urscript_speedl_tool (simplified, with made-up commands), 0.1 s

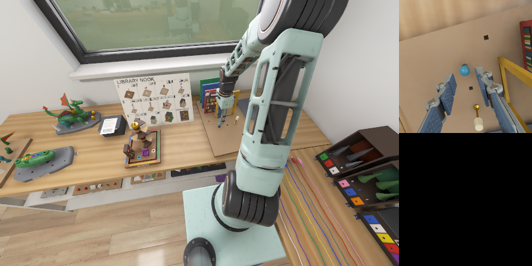R 125 597 523, 1 100 0, -24 0 97, 37. Base. Head -10 55. Camera 1480, 0 82 57, 100 0 0

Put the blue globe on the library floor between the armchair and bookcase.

speedl(in_tool([0.001, -0.005, 0.040, 0.00, 0.00, 0.00]), a=5)
rq_move(186)
set_base([0.000, 0.000, 0.00])
set_head([0.00, 0.00])
